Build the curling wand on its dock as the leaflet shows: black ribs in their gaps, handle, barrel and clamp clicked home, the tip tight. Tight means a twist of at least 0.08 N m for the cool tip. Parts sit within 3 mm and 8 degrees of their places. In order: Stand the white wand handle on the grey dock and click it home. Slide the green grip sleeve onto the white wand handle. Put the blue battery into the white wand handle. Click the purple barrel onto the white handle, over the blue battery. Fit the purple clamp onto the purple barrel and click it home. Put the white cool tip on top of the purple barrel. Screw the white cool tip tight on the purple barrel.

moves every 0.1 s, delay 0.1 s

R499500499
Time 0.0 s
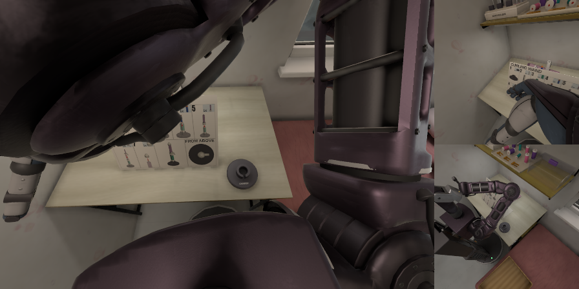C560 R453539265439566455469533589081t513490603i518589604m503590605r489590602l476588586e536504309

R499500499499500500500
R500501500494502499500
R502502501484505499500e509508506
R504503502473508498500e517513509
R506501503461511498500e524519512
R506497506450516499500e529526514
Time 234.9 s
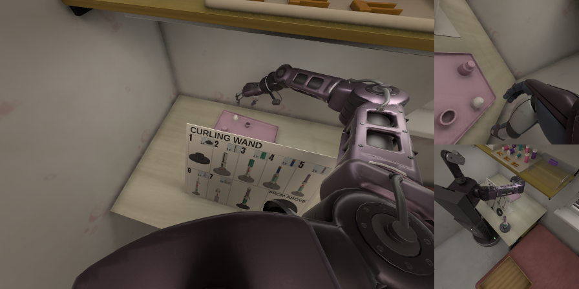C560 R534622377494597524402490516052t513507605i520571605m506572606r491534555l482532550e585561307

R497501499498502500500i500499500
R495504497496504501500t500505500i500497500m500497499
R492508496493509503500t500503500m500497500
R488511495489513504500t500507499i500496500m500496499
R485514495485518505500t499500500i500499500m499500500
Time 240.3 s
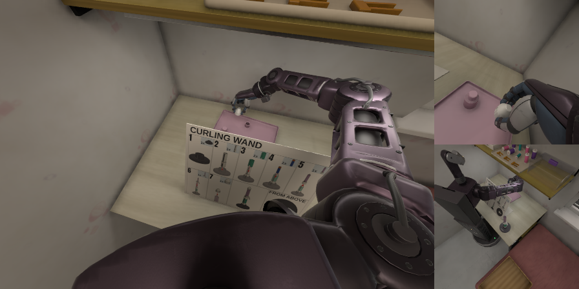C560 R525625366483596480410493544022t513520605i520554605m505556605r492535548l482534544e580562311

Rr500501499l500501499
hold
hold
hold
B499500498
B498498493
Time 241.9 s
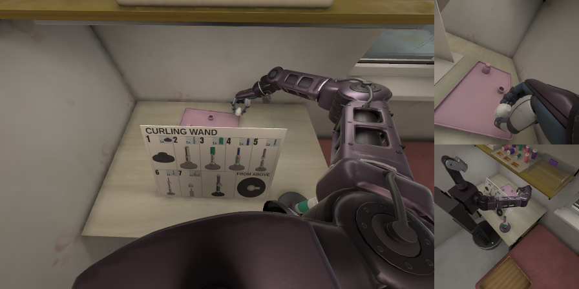C560 R525625366483596480410493543023t513520605i520554606m505556605r492536547l482535543e580562310

B475483418
B473482414
B473483413
B472482412
B473482412
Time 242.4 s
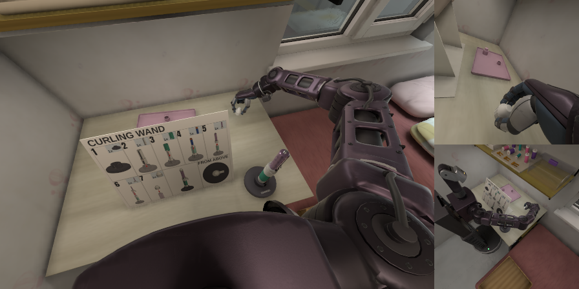C560 R525625366483596480410493543023t512520604i520554605m505556605r492536547l482535543e584562307

B473482413
B474483415
B474483417
B475483421
B477484426
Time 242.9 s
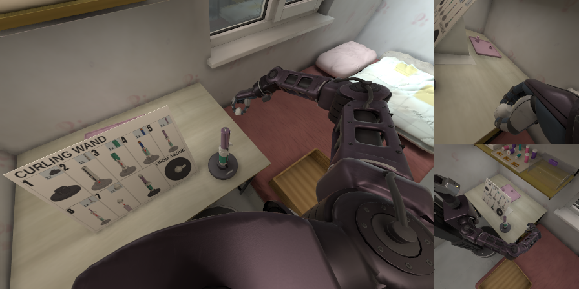C560 R525625366483596480410493543023t512520604i520554605m505556605r492536547l482535543e580562310

R499499499 B479485430
B481487435
B482488443
B485490451
B487491458
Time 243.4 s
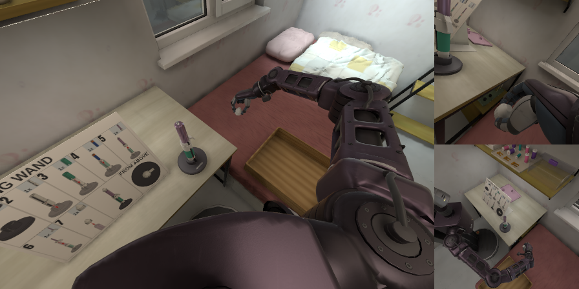C560 R525625366483596480410493543023t512520604i520554605m505556605r492536547l482535543e582562309

B490492466
B492494475
B495496483
Rt500511498m501493497
hold
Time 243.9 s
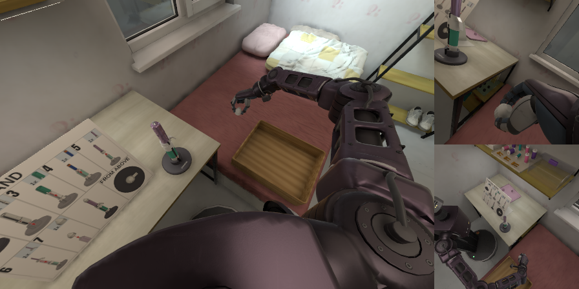C560 R525625366483596480410493543023t512520604i520554605m505556605r492536547l482535543e579562311

hold
hold
hold
R497495495
R494489490501499499500
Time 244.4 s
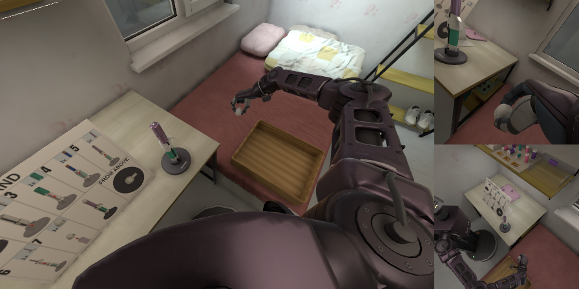C560 R525625366483596480410493543023t512519605i520554605m506555605r492536547l482535543e580561310

R488480482501497498500
R482472474501496498500
R476465468501495498500t501513497
R472462464502494498500t501515496
R468461463502494498500t501516496i499495499m499492497
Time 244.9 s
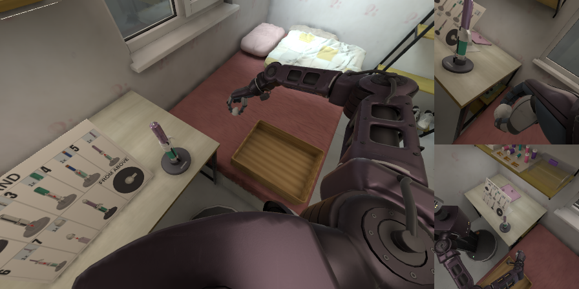C560 R517613355487597481407495538023t512519605i520554605m506555605r492536547l482535543e586552308

R465461463502494498500t501517496i499494499e499470500
R463463465501493497500t501516496e491470505
R461465467501493497500m500491497e486471507
R458468468501493498500i499493498e480475510
R455469469501493499500e475475511
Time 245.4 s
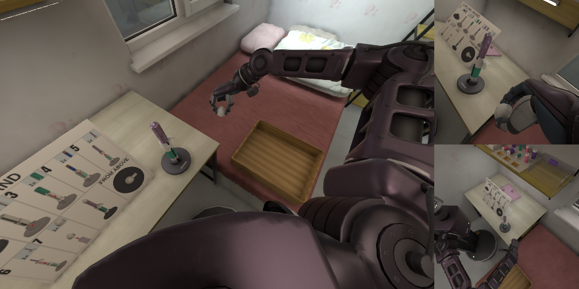C560 R502597340493598483404498528022t512520604i520554605m505556605r492536547l482535543e583540309

R452471471501493499500
R451474473501494498500t501514497i499494498
R449476474501494499500t501511498i499496499m499493498
R447477474501493499500e455478511
R448479475501493499500e453479508
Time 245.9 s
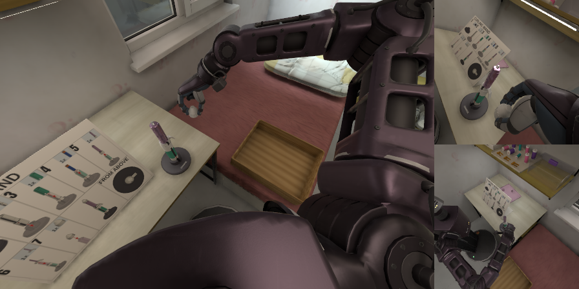C560 R477582325498599485401500516023t512519605i519554605m505556605r492536547l482535543e562526316

R449481476501493499500m500493497e452481505
R457487479501495500500
R466491484501496500500
R479496490501497500500
R489500494
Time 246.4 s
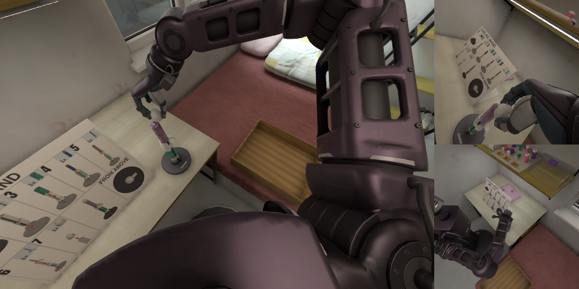C560 R457575316500599486400502507023t513519605i519554605m505555605r492536547l482535543e546520318

hold
R499501499
hold
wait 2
R499502499
R498503499501500500500
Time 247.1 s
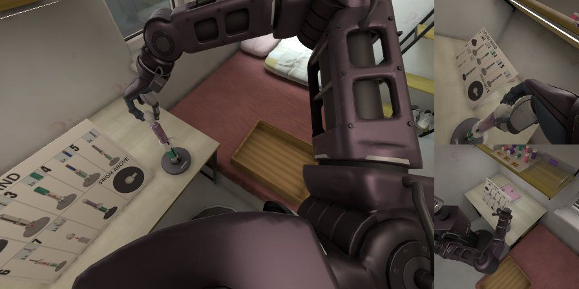C560 R455575315501599486400501506023t513519605i519554605m505555605r492536547l482535543e543520318

R498506498
R499508498
R499508499
R499506499
R499503499t499512497
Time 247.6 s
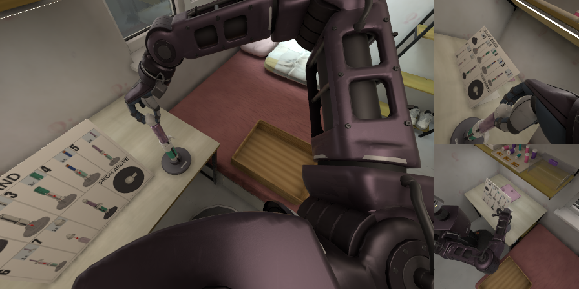C560 R454578315501599487400501506023t513519605i519554605m505555605r492536547l482535543e542522319

hold
R500501499
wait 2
R499501499500507500500t500514497i500495498m500492497
R500501499500514500500t500515496i500494498
R500501499500525500500t500516496m500491497e492462483
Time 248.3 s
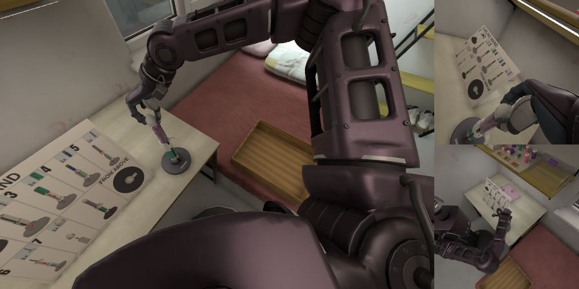C560 R454579315500599487401501511022t512520605i520554605m505555605r492536547l482535543e542519317

R500501499500532500500t501516496
R501501499500537500500e483460477
R501501498500538500500e488485490
R501501499500540500500e488499498
R501501500500542500500
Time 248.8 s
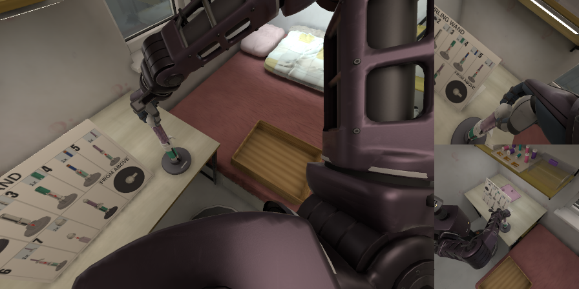C560 R455579315494599489418501556022t511520604i520554605m506556605r492536547l482535543e537505311

R501501499500543500500
R500501498500543500500
R500501499500543499500t503516496e463490485
R500501499500543499500
R500501498501543499500e466508496
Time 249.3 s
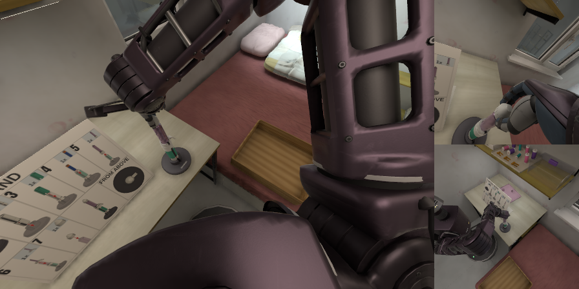C560 R455579316487599496482502598022t512520604i520554605m506556605r492536547l482535543e521501305

R499501498500542500500e470518503
R500501499500537500500e473510497
R500501498500527500500e476498488
R500501498500516499500
hold
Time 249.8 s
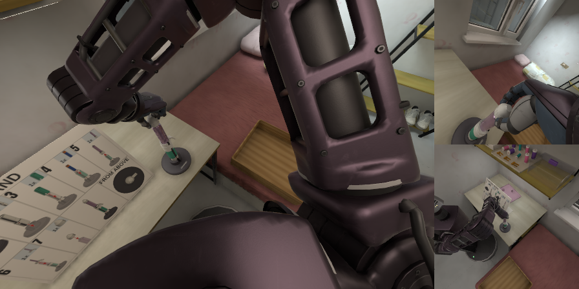C560 R456580315487599505540501592022t512520605i520554605m506555605r492536547l482535543e510504303

Rt502514497
Rt502516496m499491496
R499501499500500500500
Rt502516496
hold
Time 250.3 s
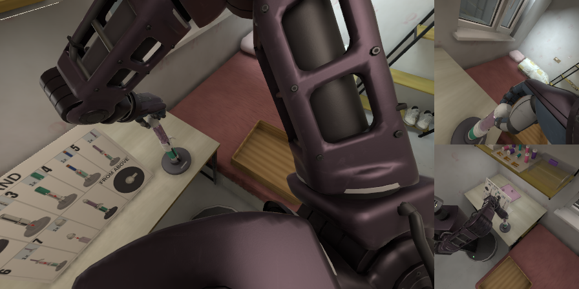C560 R455580316488599505543501590022t513520605i520554605m505555604r492536547l482535543e509505302

Rt501511498i499496499m500494498
R500501499499499500500t500503500i500499500m500498500
R500501499499497500500t500499500i500501500m500501500
R500501499499492500500t500497500i500504500m500503500
R499501499499485501500t500495500i500507500m500506500e515506512
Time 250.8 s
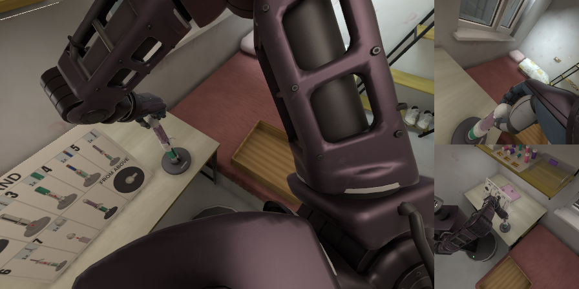C560 R456580316488599505542501591024t513518605i520554605m505556605r492536547l482535543e510505303

R499501500498474502500t499494499i500510500m500508500r500499504l500499501e526504514
R500500501497464502500t499497499i500507500r500499503l500498504e534499512
R501499501496456502500r500498504l500499503
R500499500496453502500t500501500r500499504l501499505
R500500500496452502500
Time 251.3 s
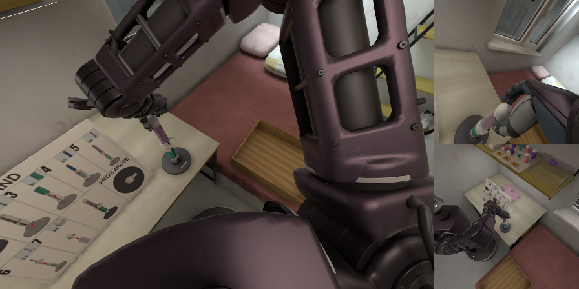C560 R455580315486599492488506599038t512513604i520564605m505564605r492534551l482533546e527507310

R499501501497452501500r500500503l501500503
R498500501498452501500
R498500500498452502500r500500502l500500502
R498500500498452502500
R498500500499452503500
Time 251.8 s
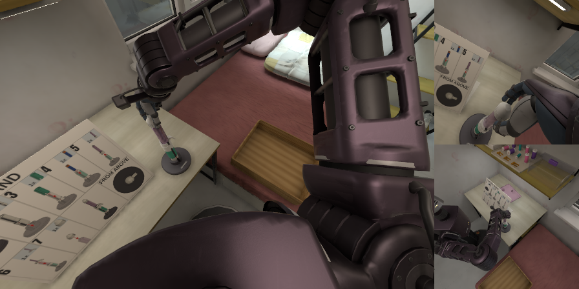C560 R455580315495598480425509565038t513514604i520564605m505565605r492534555l482533549e540516316

R497500499500452503500
R497500498500451503500
R497500498500450504500
R498500498500452504500e477530506
R499501497500458504500
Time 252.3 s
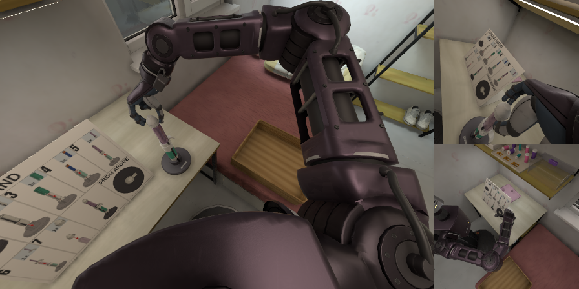C560 R455580315507598479401505491038t513514604i520564605m505565605r492534556l482533550e541536323

R499500497500466503500e478510500
R499500497499478502500
R499499499500489501500
hold
R500500499500499500500
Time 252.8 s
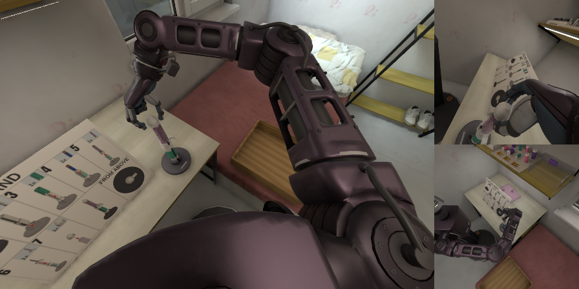C560 R455580315512598482417500444038t513514604i520564605m505565605r492534556l482533550e532542323

hold
Re501494499
R499500499
R499500499501500500500
hold
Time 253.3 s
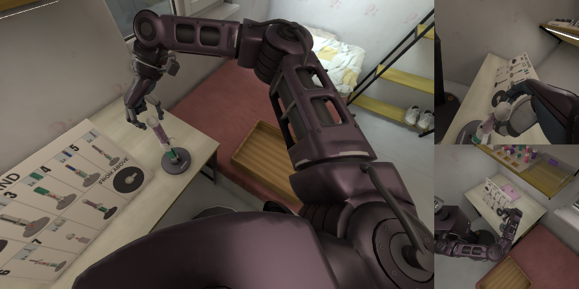C560 R455580315512598482418500443038t513514604i520564605m505565605r492534556l482533550e531540323

hold
R499499498t500505500i500495500m500496500
R499498498
hold
Rt500504500i500495500m500496500
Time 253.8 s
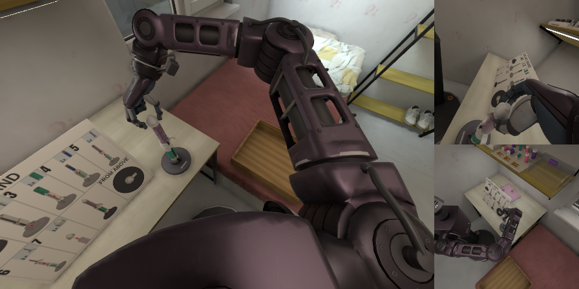C560 R455579315512598483418500443031t513517604i520560605m505561605r492534556l482533550e531540323

Rt500499500i500496500m500496500
Ri500495500
R499499498i500495500m500496500
R499499498500501500500m500496501
R500499499500506500500i499500500
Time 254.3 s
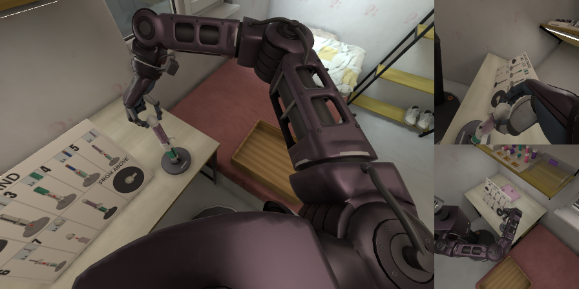C560 R455579315512598483418500443027t513516604i521555605m505556605r492534556l482533550e531540323

R500500500500513500500m500496500
R501500500500524500500m500494500
R501500500500533500500t501509499i499494499m500496498r500500499l500500499
R502500500500539500500t502519496i499490497m500493496r500500497l500500498e529473495
R501500500500541500500t502526493i499487496m499489494
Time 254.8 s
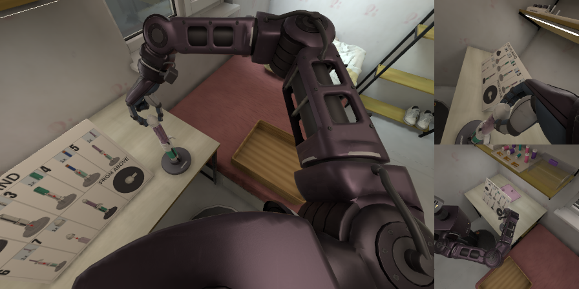C560 R455579315505598480403500476024t512517604i519554605m505553606r492534555l482533550e539537323

R501500499500541500500l501500498
R500500499500541500500i498487496m499488495r500500498l501500498
R501499499500540500500t504524493r500500498
R501500498500540500500t504522494m500490496r500500498l500500498e489459481
R501500498500540500500t504524492m500489495r500500498l500500498
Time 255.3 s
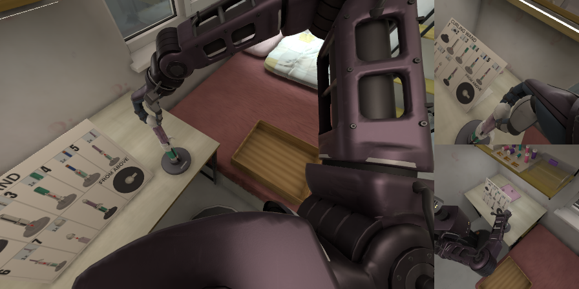C560 R455580316491598481410500543022t512519604i520553605m505553605r492534552l483533547e543516316

R501500499500541500500r500500498
R500500499500541500500r500500498l500500498
R500500498500542500500r500500498
R500500498500542500500
R499500498500542500500e463490489
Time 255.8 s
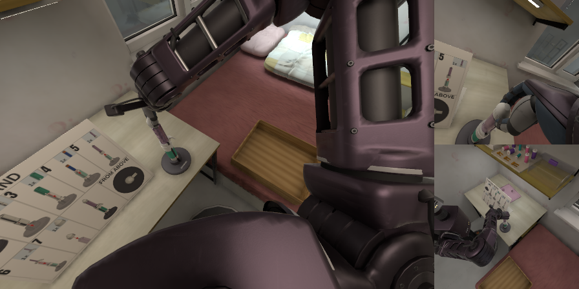C560 R456580316481598492464500593022t512519604i520553605m506553605r492533549l482533544e532507311

R499500498500542500500
R499500497500542500500r499501499l500501499
R499500497500541500500e464504492
R499500497500539500500e465501488
R499500497499532500500e470496484
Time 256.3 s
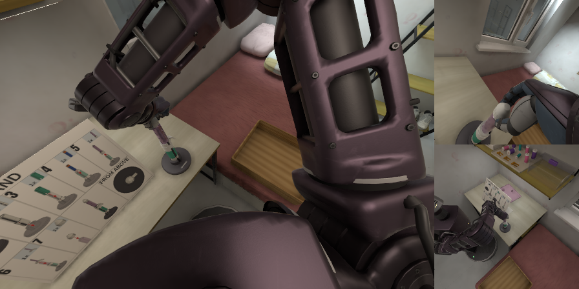C560 R456580315479598506524500597022t512519604i520553605m506553605r491534548l482534543e518505307

R499500498499524499500t505524492i498487495r500501499l500501499e477492482
R499500498500513499500
R499500499500505500500
Rt504518496i499489497m499491497r500501500
Rt503517496i499490497m499492497
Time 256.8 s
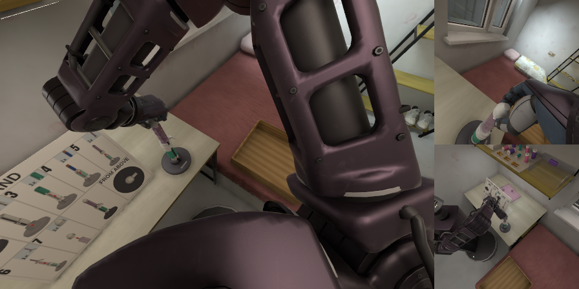C560 R456580315482598511551500586022t513519604i520553605m506553605r491535547l482535542e508503301

Rr500501500
hold
Rt502514497i498492498m500494498
R500500499500499500500t501506499i499497499m500498499
R500500499500498500500t500499500i500501500m500501500
R500500499499493500500t500497500i501503500m500503500
R499500500498487501500t500495500i500505500m500505500e515507513
R500500501496475501500t500493500i500511500m500512500r500500501l500500502
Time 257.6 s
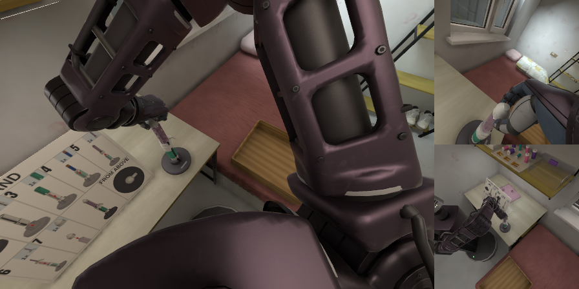C560 R456580315482598510547500588026t513516604i521555606m505554605r492536547l482535542e510503301

R500500502494464502500t500498500m500510500r500498505l500499502e537503517
R500500502493456501500i499505500m500506500r500499504l501498505
R499499501493453500500t500503500r500497504l500499503
R498499502494451499500r500498503
R498500502495450499500r500499503l500500501
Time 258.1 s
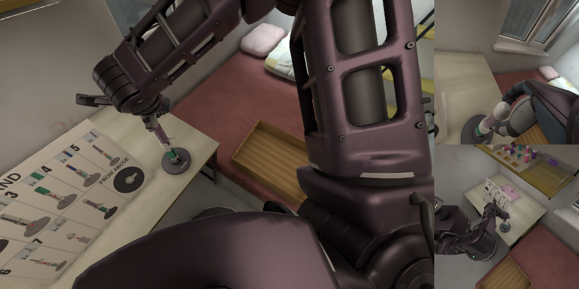C560 R456580315482597485481511598039t513514604i520565606m506565605r492534552l482533547e531509312

R498500501497450499500r500500502l500500501
R497500500499450499500
R496499499500450500500r500500501l500500501
R497500499501450501500r500501502l501499503
R497500499501449503500
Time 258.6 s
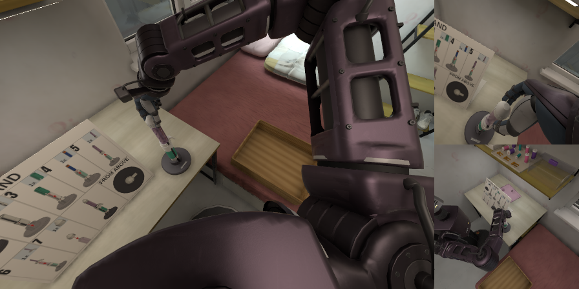C560 R455580315502597474415515551038t513514605i520565606m506565605r492533554l481533548e541523319

R498500498501450505500l501500501
R498500497501450507500e491538509
R499500497500451508500e484531506
R499500498499456507500
R499500498498462506500l500500501e479515501
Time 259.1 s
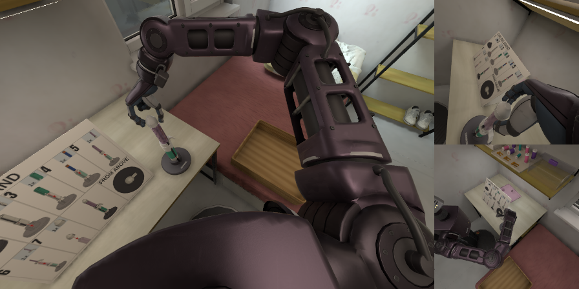C560 R455580315511597480402506479038t513514605i520565606m506565605r492534556l482533550e538537323

R499500498499475504500
R499500498500487502500
R499500498500495501500
hold
hold
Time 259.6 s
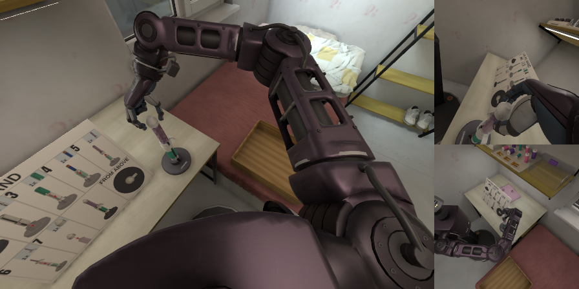C560 R455580315511598483417500444038t513514605i520565606m506565605r492534556l482533550e532542323

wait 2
Rt500505500i500493500m500495500
hold
Rm500494500
R499499498t500504500i500493500m500494500
Rt500504500i500493500m500494500
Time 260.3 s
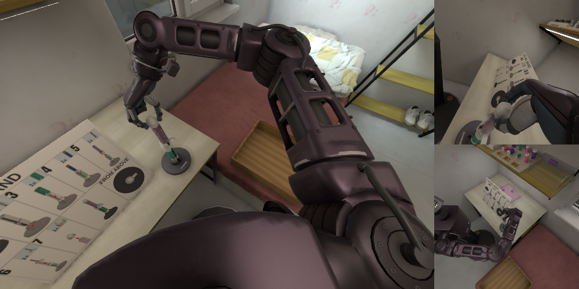C560 R455580315511598482418499443028t513518605i520558606m506560605r492534556l482533550e531542323

Rt500499500i500497500m500494500
R499500499t500505499i500495499m500498499
R499500499500501500500t501515496i499492497m500495497r500500498l500500498
R500500499500506500500t502524493i498488496m499492496
R500500500500513500500t502526491i498487495m499490495r500500497
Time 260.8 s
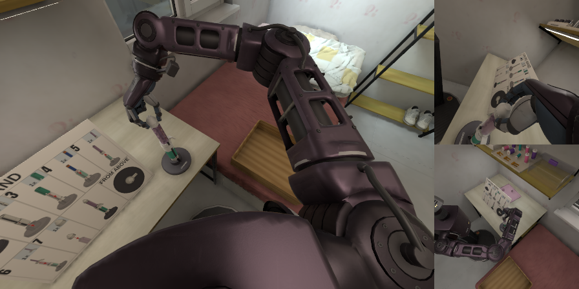C560 R454580315511598482416499446022t513520604i520554606m505555605r492534555l482533549e532542323

R501500500501524500500m499490496l501500498e521487500
R501500500501533499500i498486495r500500498
R501499500500539500500t503524492r500500498l501500498
R501500500500541500500m500489496r500500498l500500498
R501500500500541500500e516457488
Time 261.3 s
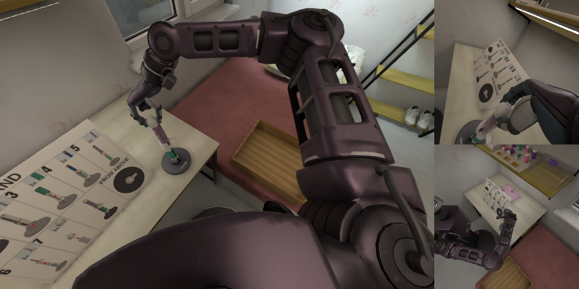C560 R455580315502598480401500490021t512521604i520554606m505555605r492534552l483533547e541536323

R501500500500541500500r500500498l500500498
R502500499500541500500
R502500498499541500500
R502500498499541500500t504524492r500501498l500501498
R501500499500542500500
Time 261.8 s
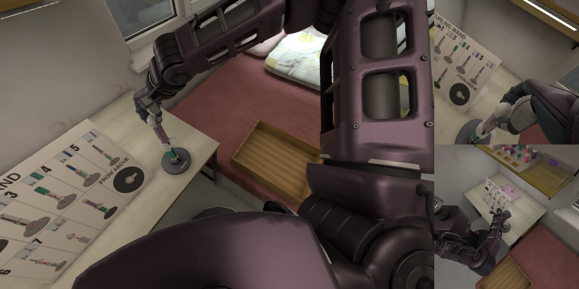C560 R456580315489598483417500555021t512521604i520554606m505555605r492534550l482533545e543514315

R500500499500542500500
R499500499500542501500
R499500499500541501500r499501499l500501500e467490492
R500500498500541500500
R500500497500541499500e460488485
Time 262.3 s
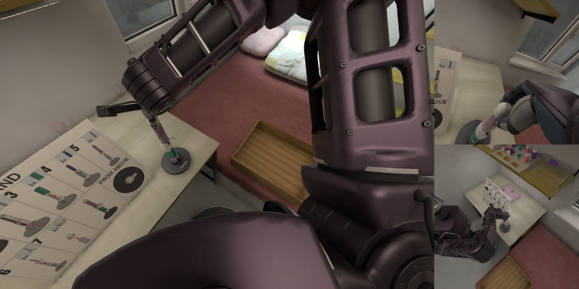C560 R456580316480598494472500596021t513521604i520554606m505555605r492535548l482535543e532508312

R499500497500541500500
R499500497500541500500
R500500497500539500500
R500500498500531500500e472497485
R499500498500521500500e480493484
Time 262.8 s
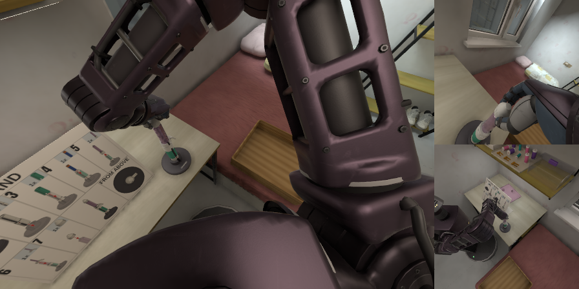C560 R456580315481598508538500592021t513521604i520554606m505555605r491535547l482535543e514505305

R499500498500511500500
hold
hold
hold
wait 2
R500501499
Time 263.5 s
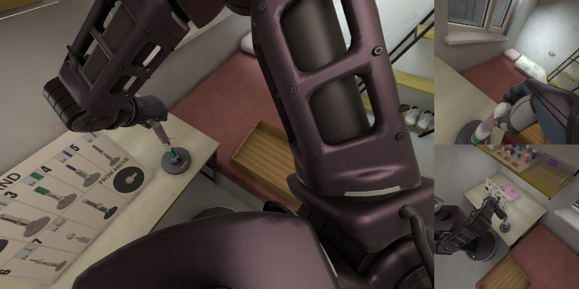C560 R456580315482598511551500586021t513521604i520554606m505555605r491535547l482535543e509504301

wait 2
R500501500499499500500t502519495i498489497m500492497
R500501500499497500500t501506499i499496499m500497499
R500501500499493501500t500499500i500501500m500501500
R500501500498486501500t500497500i500503500m500504500e516507514
R500501501496474501500t499496500i500505500m500506500
R499500503494463502500t499493499i500510499m500509500r500500501l500498502e538502516
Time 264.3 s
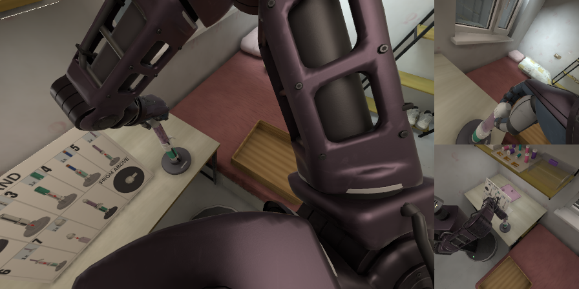C560 R456580315481598508542501591025t514518605i520556606m505556605r491535547l482535543e512504304

R499499503493455502500t499496500i500508499r500499505l500499502
R499499502493452500500i500505500m500504500r500500504l500498505
R498500501494451499500t500501500i500501500r500499503
R497500502496451499500t500501500m500499500r500500502l500500503
R497499501497450499500l501500501
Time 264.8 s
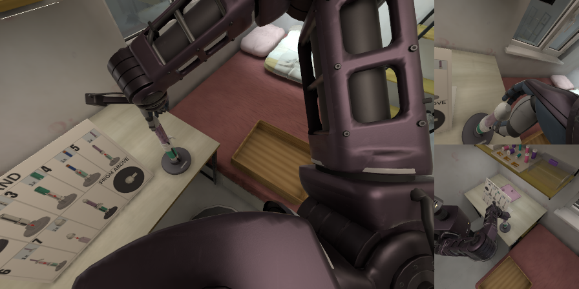C560 R456581316484597482471512595039t513513604i520565605m505565605r491535552l482533547e531509312

R497499500499450499500i500499500r500500502l501500501
R497499499500450500500l501500501
R497500499501450502500r500500502l500500501
R497500499501450503500l500500501
R498500498502450505500
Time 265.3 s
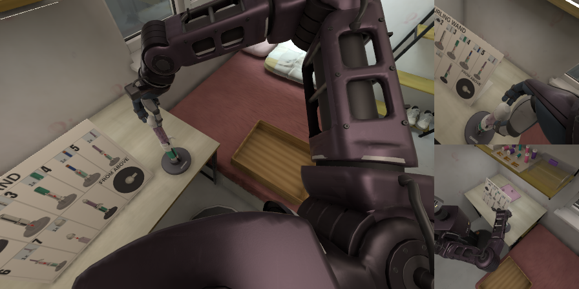C560 R455580316504597475411515542037t513514604i520564605m505564605r491534554l482533549e541523319

R498500497501450507500r500499501e489538509
R498500497500451508500e483531506
R498500497499456507500
R499500498498463506500e479517501
R499501498499476504500
